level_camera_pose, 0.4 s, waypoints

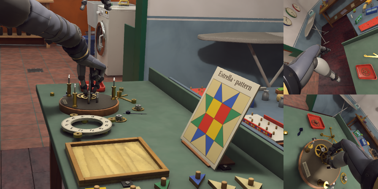R -157 365 1292, 2 100 3, 56 -3 83, 17, tips 15 31 125, 24 62 126, 6 64 125, -10 43 56, -22 42 51. L -175 121 1622, 0 100 0, -83 0 -56, 96, tips 15 12 123, 21 -106 124, 4 -106 125, -13 -107 122, -28 -104 102. Base. Camera 1230, 1 28 96, 100 -5 0
R461591573502600503556497583017t500500500i500500500m500500500r500500500l500500500 L456530655500600500417500444096t500500500i500500500m500500500r500500500l500500500 B500500500

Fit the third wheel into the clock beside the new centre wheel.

R461575573501600503556497583028t500495500i500507500m500504500r500497506l501497507
